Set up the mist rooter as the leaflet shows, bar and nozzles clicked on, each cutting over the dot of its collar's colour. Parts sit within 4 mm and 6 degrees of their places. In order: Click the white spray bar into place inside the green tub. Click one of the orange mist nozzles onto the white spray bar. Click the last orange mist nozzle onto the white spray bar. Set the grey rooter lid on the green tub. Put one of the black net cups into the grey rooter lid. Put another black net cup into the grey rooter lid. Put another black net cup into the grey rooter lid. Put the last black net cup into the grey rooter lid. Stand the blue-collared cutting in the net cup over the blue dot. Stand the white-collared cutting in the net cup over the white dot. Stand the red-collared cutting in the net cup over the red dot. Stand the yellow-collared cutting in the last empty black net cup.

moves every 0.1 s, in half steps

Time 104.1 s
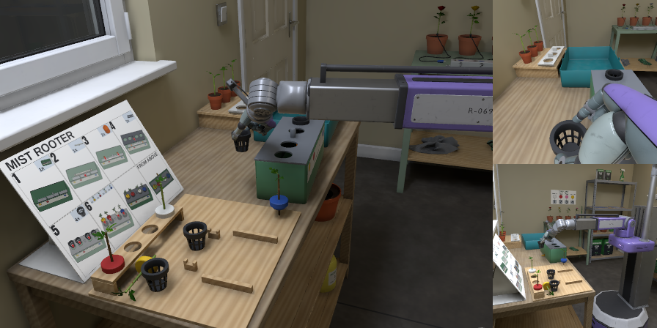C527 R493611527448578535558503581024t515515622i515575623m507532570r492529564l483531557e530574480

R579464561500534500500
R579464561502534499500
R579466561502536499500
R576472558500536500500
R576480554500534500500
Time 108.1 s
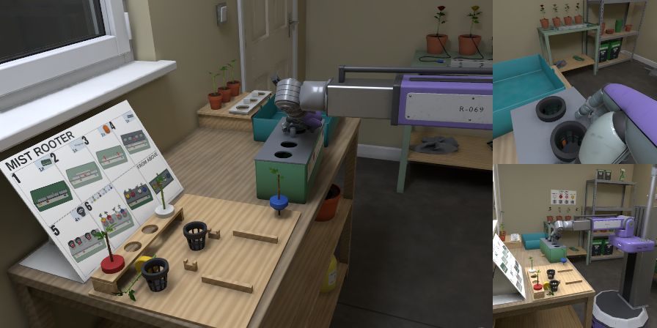C527 R532620552473578557592503540041t515504621i514588622m507533578r492529570l482530563e545582501

Rt500501500m500503509r499502505l500502508
Ri501500500m499503506r499502505
Rt500501500l500501506
R502488495t500503500i500498500r500501503l500501502
R502466486m500500501r500500502l500501502
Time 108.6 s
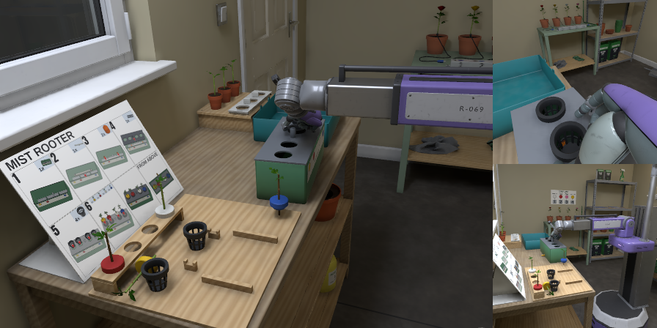C527 R532619552473578557592503540040t515507622i515588622m506536586r491532577l482532569e545581500

R494454467500494500500
R480458445501484502500
R465470426503476501500
R454478415503470501500
R448486411501466502500
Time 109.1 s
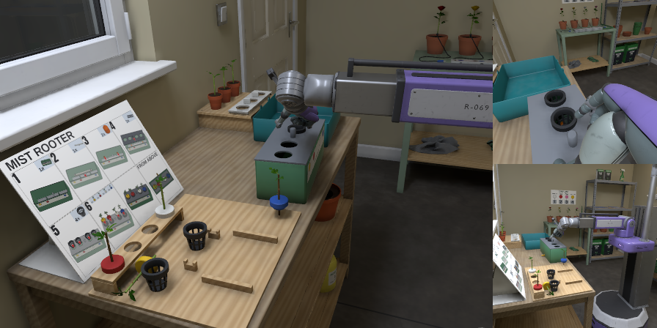C527 R524610535463577552583503556038t515508622i515587622m506536587r491531578l482532570e545574486

R447488410501464502500
R446488408502464504500
R447490410500464504500
R447490410499462503500
R445490410501462502500
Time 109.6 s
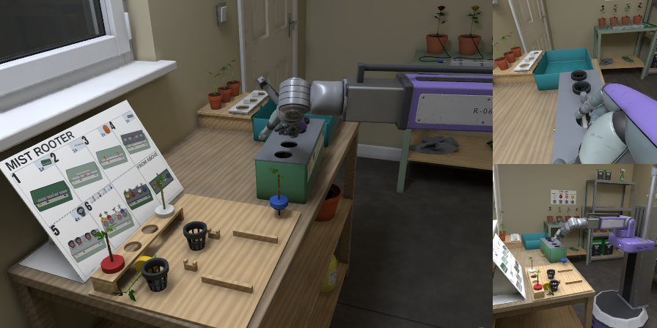C527 R509608511447576538561503579038t515508622i515587622m506536587r491531578l482532570e546573467

R446492412501462502500
R444496413500464504500
R444502413500464504500
R442510412499462503500
R443518416501462502500
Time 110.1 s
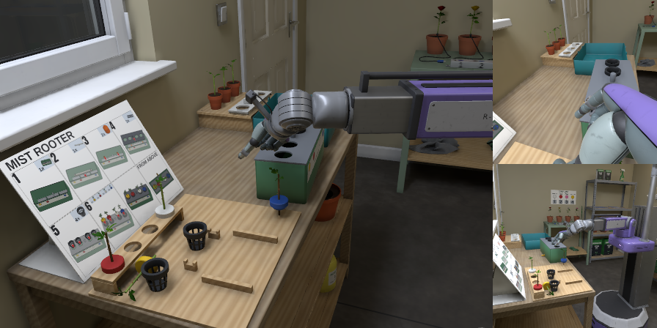C527 R493609487436575520533503594038t515508622i515587622m506536587r491531578l482532570e544573452

R444524418502462504500
R445532419500462504500
R444536422499462503500
R445540424499462503500
R445542426501462502500
